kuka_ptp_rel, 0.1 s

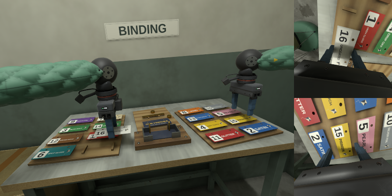R joints 132 77 -127 126 -81 88 -36, 581 -434 67, 0 0 -100, 99 -15 0, 70. L joints 100 43 -92 117 98 -91 -33, 666 117 78, 0 0 -100, 96 -29 0, 55. Torso joints 455. Camera 201 148 331, 89 -33 -30, -37 -93 -7

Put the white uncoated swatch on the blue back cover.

R: PTP_REL {A1 -0.07, A2 0.00, A3 -0.05, A4 0.05, A5 -0.10, A6 -0.09, A7 0.04}
L: PTP_REL {A1 0.57, A2 -2.15, A3 -0.32, A4 -0.32, A5 0.48, A6 0.50, A7 1.76}
L: GRIP(52.0)
SET_torso({t1 1.3})
